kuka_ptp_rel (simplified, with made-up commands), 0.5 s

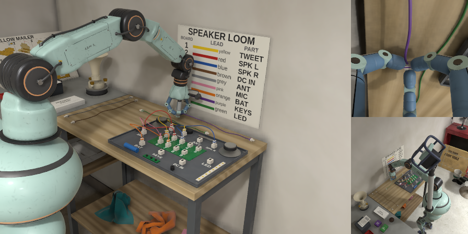R joints -1 62 59 5 54 -167, 642 24 15, -1 7 -100, -97 26 3, 10, tips 0 -15 132, 8 6 133, -12 7 132. Torso joints 306. Base. Camera -412 -900 603, 69 61 -39, 67 -74 2

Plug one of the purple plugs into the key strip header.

PTP_REL {A1 0.02, A2 -0.08, A3 1.88, A4 0.20, A5 -2.18, A6 4.55}
GRIP(0.0)
